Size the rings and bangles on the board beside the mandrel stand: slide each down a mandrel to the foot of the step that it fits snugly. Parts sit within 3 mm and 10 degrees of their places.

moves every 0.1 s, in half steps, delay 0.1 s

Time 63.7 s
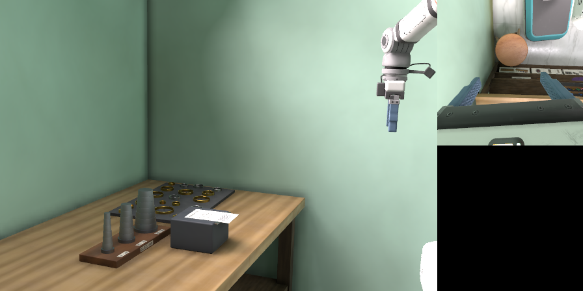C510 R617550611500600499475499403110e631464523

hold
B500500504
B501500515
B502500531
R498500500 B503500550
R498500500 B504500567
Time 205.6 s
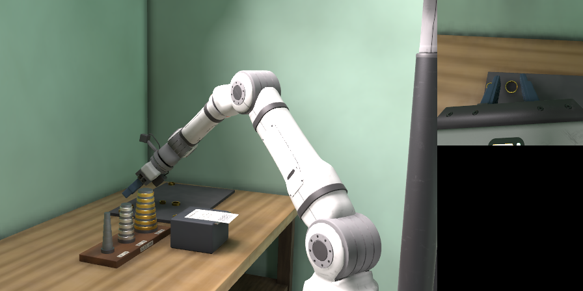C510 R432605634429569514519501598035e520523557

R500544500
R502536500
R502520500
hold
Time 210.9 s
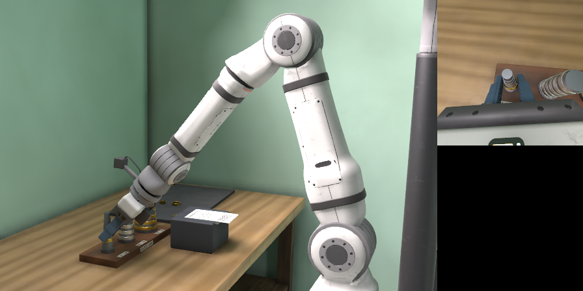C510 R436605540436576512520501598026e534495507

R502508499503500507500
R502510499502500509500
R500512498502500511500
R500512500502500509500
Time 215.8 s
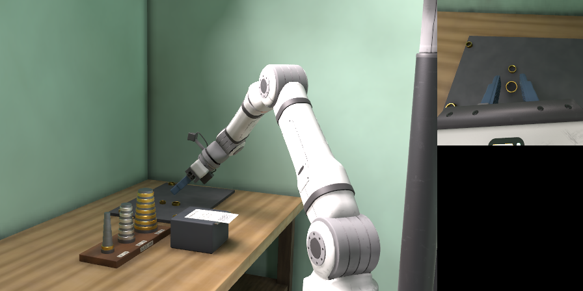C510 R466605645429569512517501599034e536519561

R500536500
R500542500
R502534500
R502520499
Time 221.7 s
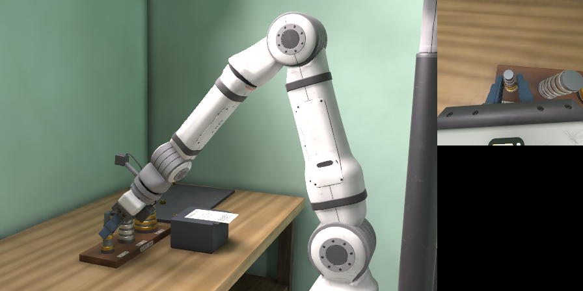C510 R436604539434574513520501598024e536494506

R502514499502500509500
R500512500502500509500
R500506500
hold
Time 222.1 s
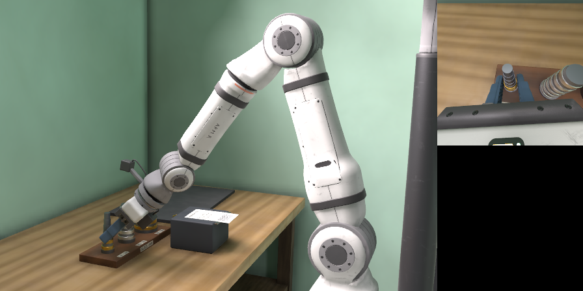C510 R436606540429569514520501598024e534495507

hold
R500500500500500500510
R500500500500500500507
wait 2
R500496500
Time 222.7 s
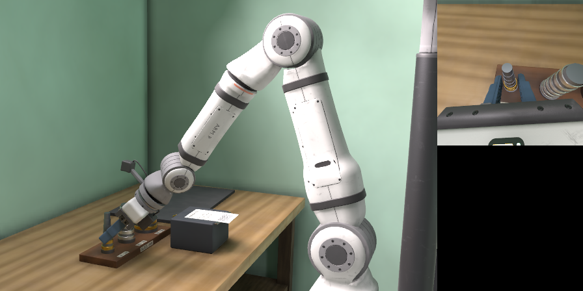C510 R436606540429569514520501598032e534495507

R500480500
R500462500
R500448500
R500446500
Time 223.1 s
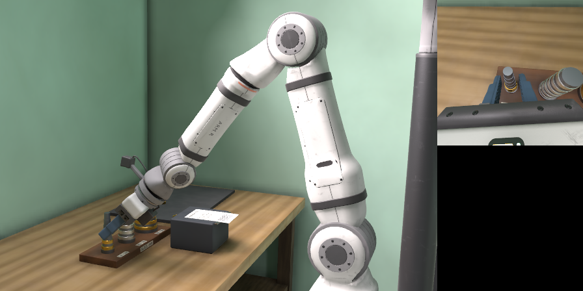C510 R436602540429569514520501598031e537494506

R498446500
R499446506
R504446536
R511452568
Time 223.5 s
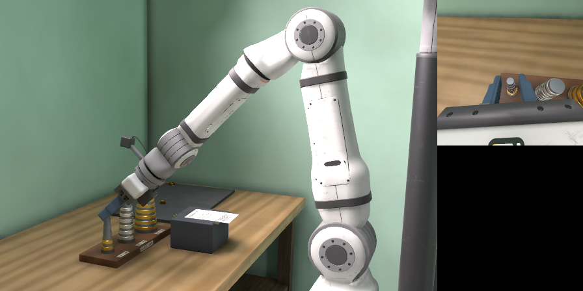C510 R436591540429569514520501598031e544492503

R515468594
R515484604500502500500
R514496608502506500500
R516500608501510502500
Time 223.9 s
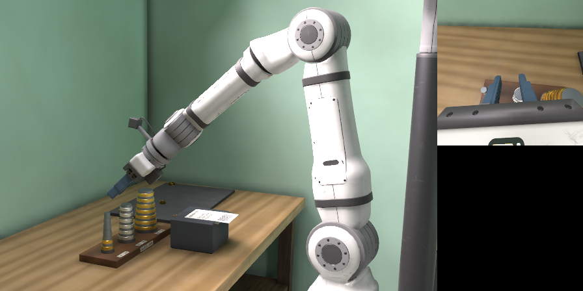C510 R438584557430570514520501598031e545493506

R516502608501512502500
R516504608501514502500
R516506608501516502500
R516508608501516502500
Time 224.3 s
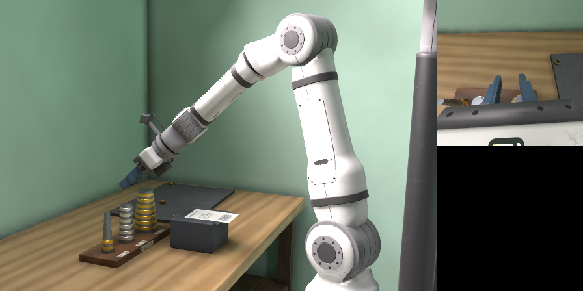C510 R441584580430568520528501596031e540495515

R516510608501516502500
R517510606503518503500
R517510606503518503500
R517510606503520505500
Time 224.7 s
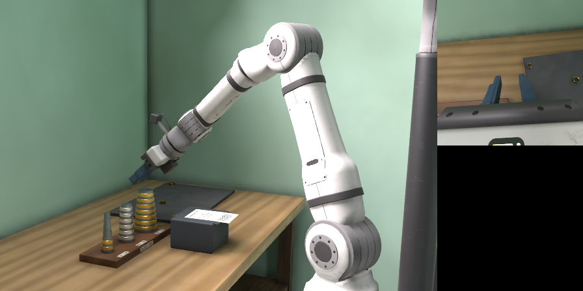C510 R444586603431567528539501592031e536498525

R514512608501520504500
R515512606503520503500
R517514606503520503500
R517514606503520503500
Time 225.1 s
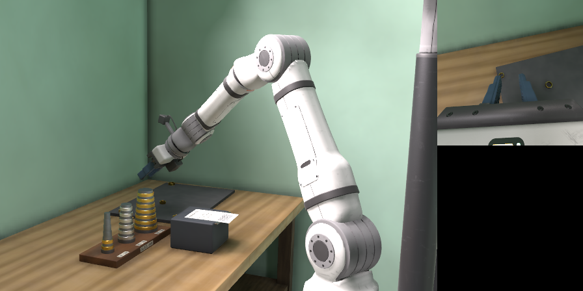C510 R447589625434565538551501586031e532504537

R517514606503520503500
R517514606503520503500
R515516606503518503500
R515516606503518503500
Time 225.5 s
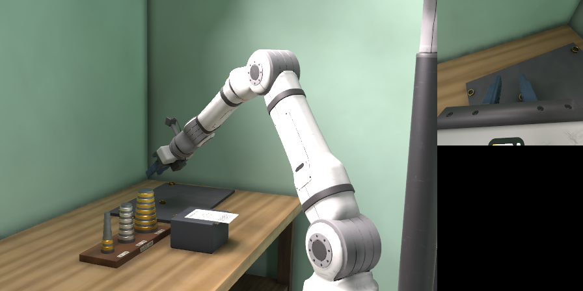C510 R450592648439563548562501578031e529512549

R515516606503518503500
R517516606503518503500
R515520606503518503500
R515520606503518503500
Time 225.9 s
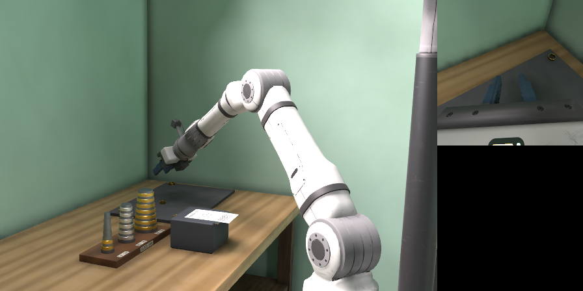C510 R453596670445561556572500570031e526524561

R513520606503516503500
R513520604503514503500
R514522602503512503500
R513522595503512503500
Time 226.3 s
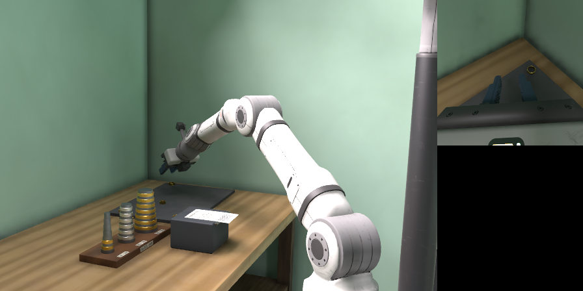C510 R455600690450560563578500562031e523541574

R509520576
R505514550502506500500
R502504525
R500500508502502500500
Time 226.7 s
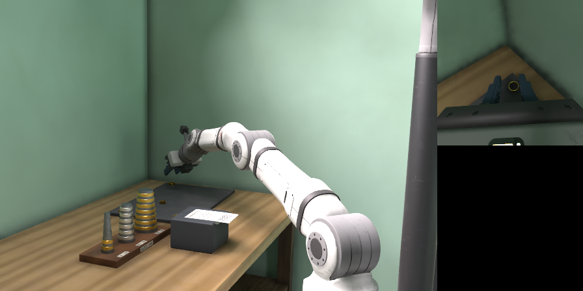C510 R457605708454559567583501556031e522563584

hold
hold
R500518498
R502536499
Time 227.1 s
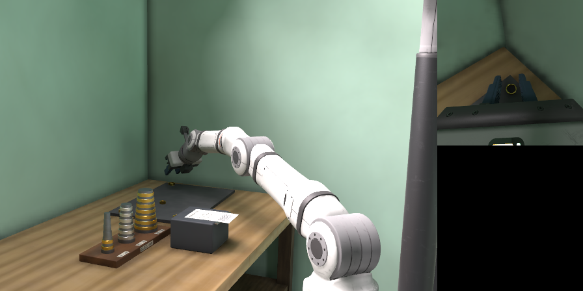C510 R458605710455558568583500555031e522565585

R502544499
R500536500
R500520500
hold
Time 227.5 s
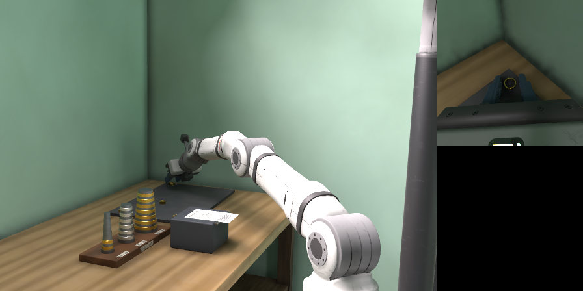C510 R458613709455558568583500555031e522566585

hold
R500498498500500500492
hold
hold
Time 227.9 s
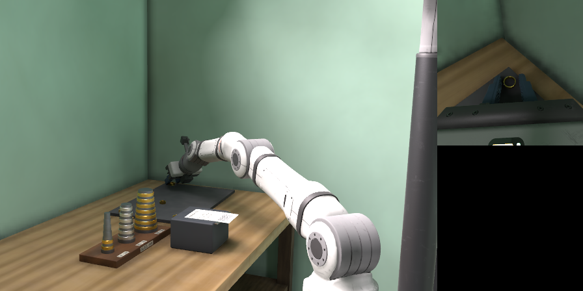C510 R458614709455558568583500555031e522567585

hold
R500500500500500500492
hold
R500500500500500500493
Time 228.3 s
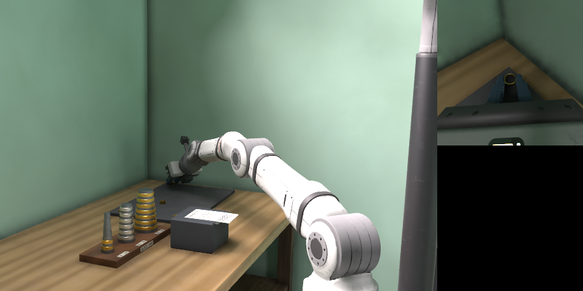C510 R458614709455558568583500555021e522566585

hold
R500500500500500500497
hold
hold
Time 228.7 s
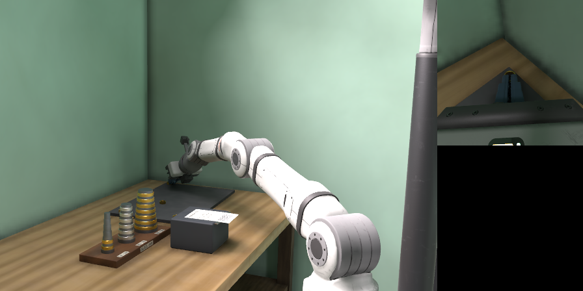C510 R458614709455558568583500555000e522567585

hold
R500480502503500503532
R497462505505500503500
R493454511507500504500
R490464516507500504500
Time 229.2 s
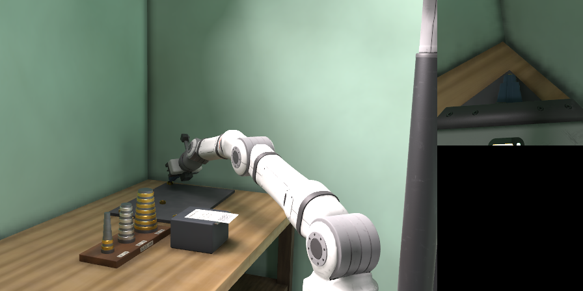C510 R457610710454556569583500555000e522565585

R493482513505500505500
R497492503503500503500
hold
hold
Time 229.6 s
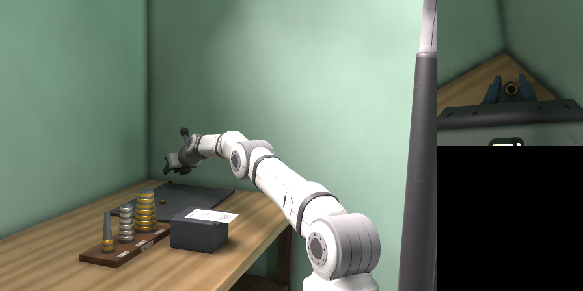C510 R456605712452552571583500555032e522568585

hold
hold
R499518504
R497536505
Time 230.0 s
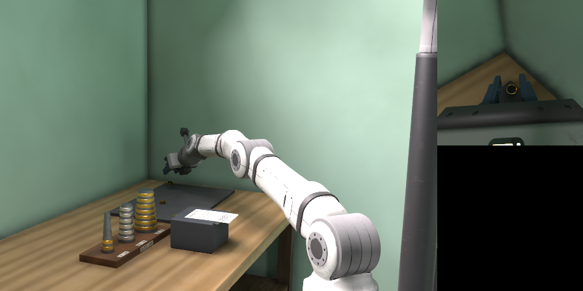C510 R456605712452552571583500555032e522567585

R497546505
R498534501
R500520500
hold
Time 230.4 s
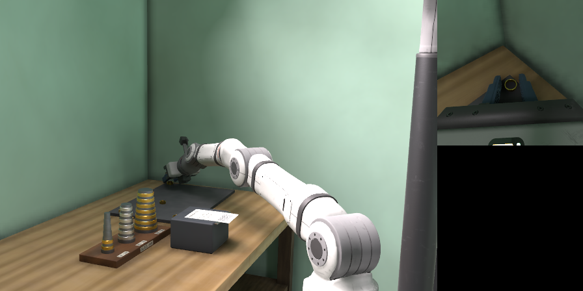C510 R455614713452552571583500555032e521573586

hold
R502500499500500500492
hold
hold
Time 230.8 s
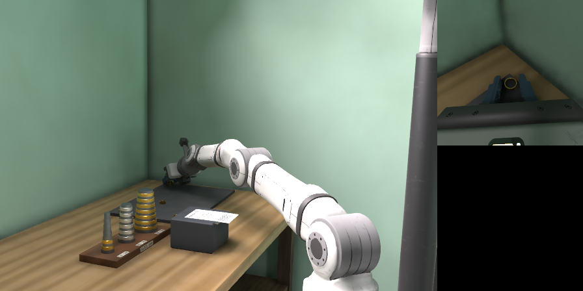C510 R455614712452552571583500555032e521573586

hold
R500498500500500500492
hold
hold
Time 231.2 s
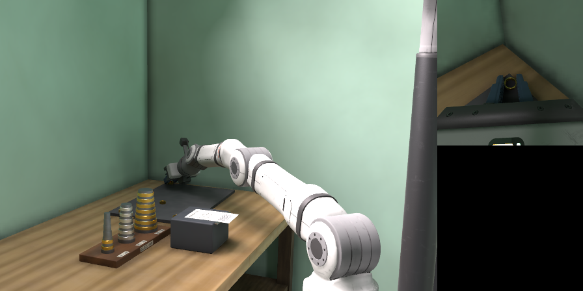C510 R456614713452552571583500555023e521573586

hold
R500500500500500500492
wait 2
R500482492
R497462479
R493446451
R493448424
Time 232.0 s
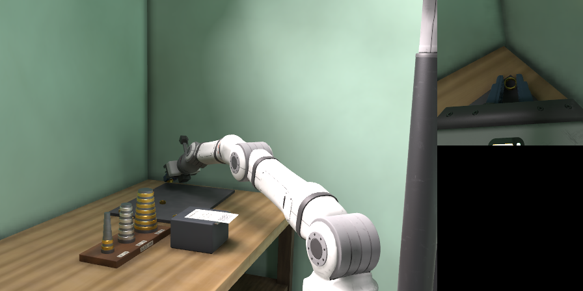C510 R455612712452552571583500555022e521567585

R493450406498496500500
R491456397499492498500
R489466397497488497500
R489470395497486497500
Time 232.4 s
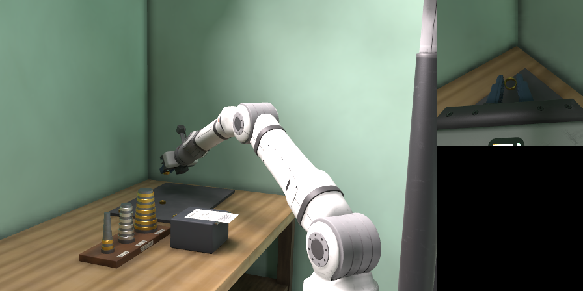C510 R453600693451552570582500558022e522540573

R488474393496484499500
R488476393498482500500
R488478393498482500500
R486480392498480500500
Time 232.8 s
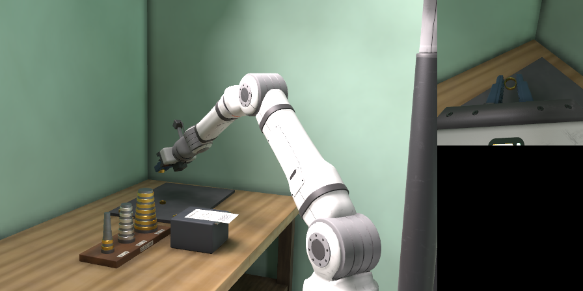C510 R452594674445553565576500565022e525523560

R484480392499480498500
R486482392497478497500
R484484392496478499500
R484484392498478500500
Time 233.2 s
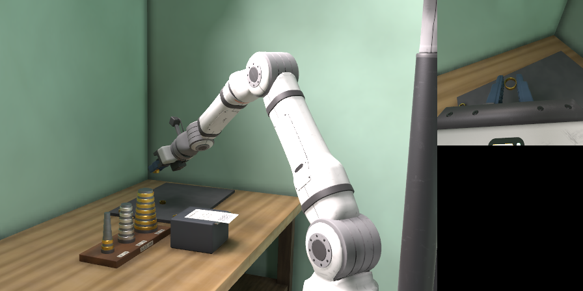C510 R449589649437554555566500575022e529511547

R484486392499478498500
R484486392499476498500
R483488394498476500500
R484488392498478500500
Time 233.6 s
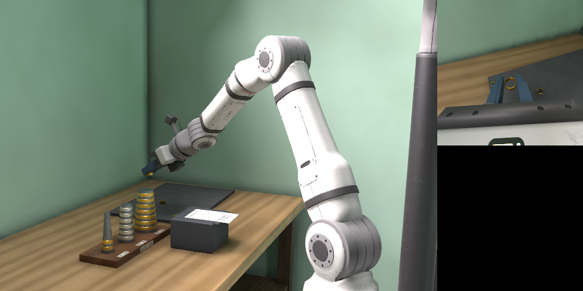C510 R447586629431555546555500583022e533503535

R484488392499478498500
R484490392499476498500
R484492392497476497500
R486492392499478498500
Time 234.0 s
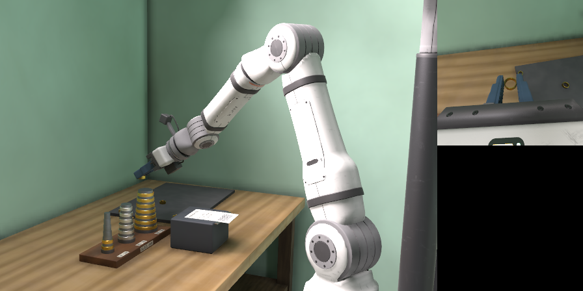C510 R445584603424557533540500592022e537498524

R484492390498480500500
R484496390498480500500
R484498392499480498500
R486498392499480498500
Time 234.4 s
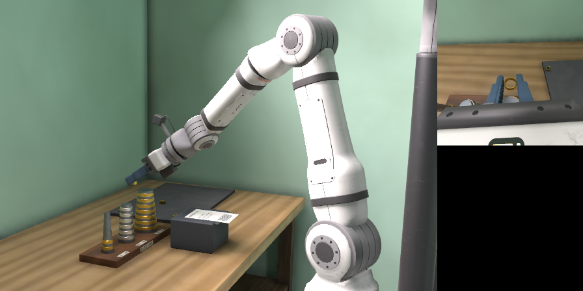C510 R443583583422558523528500596022e542494514

R486498392499482498500
R486500392498484500500
R487502394498484500500
R488502401500486500500
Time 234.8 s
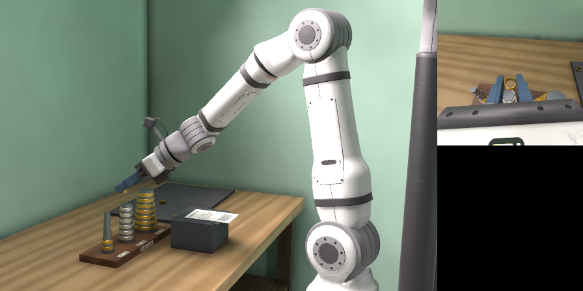C510 R440582558420559511514500599022e547492506

R491502422500490498500
R494504445499494498500
R496502472498496500500
hold
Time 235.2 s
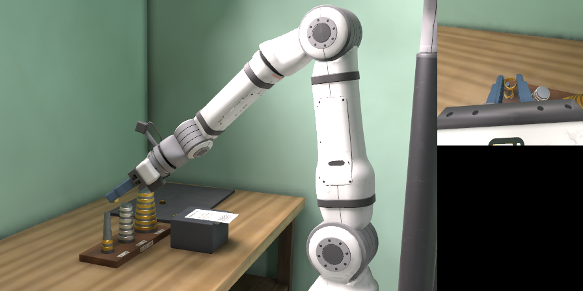C510 R438583541420560505507500600022e550491501

hold
hold
R490514500
R480530499
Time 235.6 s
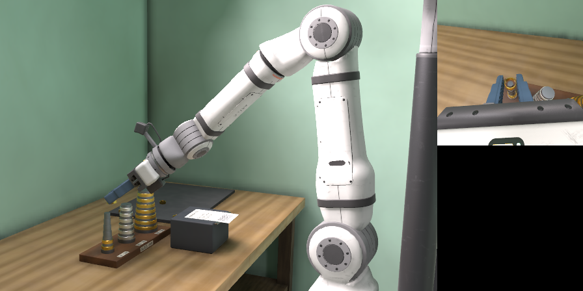C510 R438583540420560504506501600022e550491501

R482552500
R494564501
R502558500
R500544500
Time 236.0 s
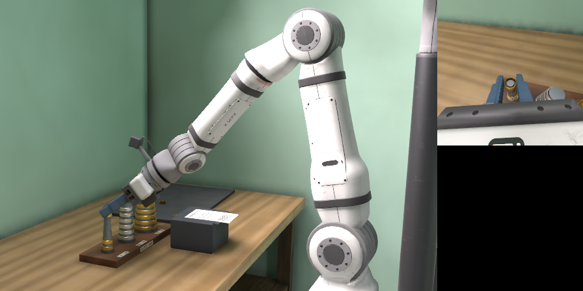C510 R435592539420560504506501600022e542493506

R500526500
R500514500
R502508500501500504500
R502508499501500506500
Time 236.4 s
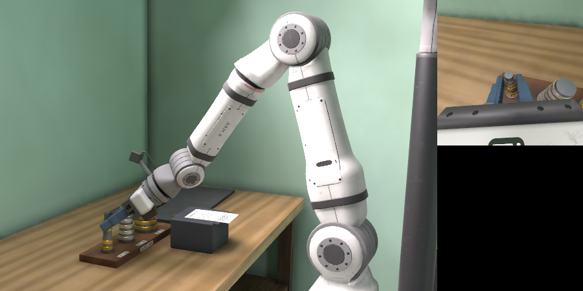C510 R435599540420559505506501600022e537494508

R502508499500500508500
R500510500502500511500
R500512500502500511500
R500510500500500508500
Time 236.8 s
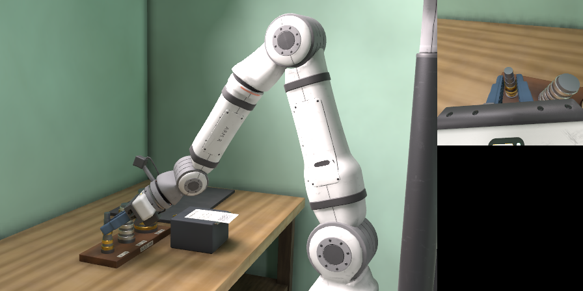C510 R435601540416554505506500600022e535495510

R500506500
R500502500
hold
hold
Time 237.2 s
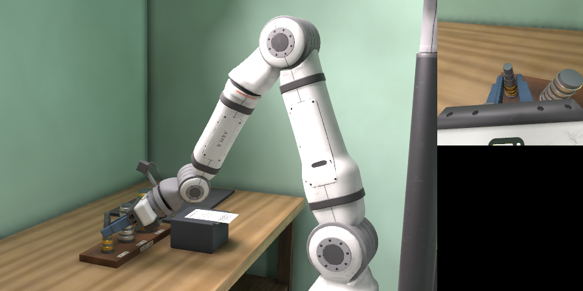C510 R436602540414551505506500600022e533496511

R500500500500500500510
R500500500500500500508
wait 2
R500490500
R502472500
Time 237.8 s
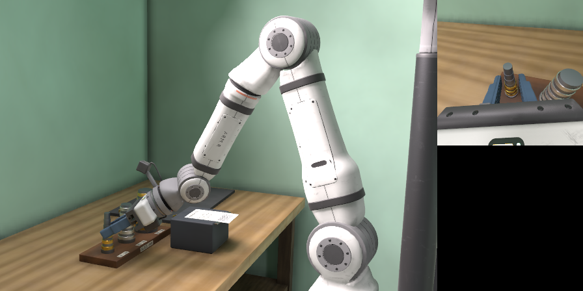C510 R436602540414551505506500600030e533496511

R502444499
R504418501
R510408517
R525416545
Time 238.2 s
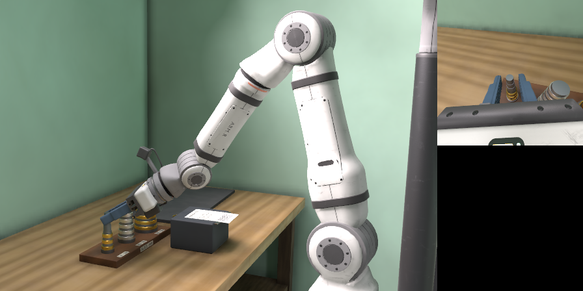C510 R436592540414551505506500600030e542493506

R533434569500502498500
R540450583501502496500
R543466590499504494500
R546482595497506493500
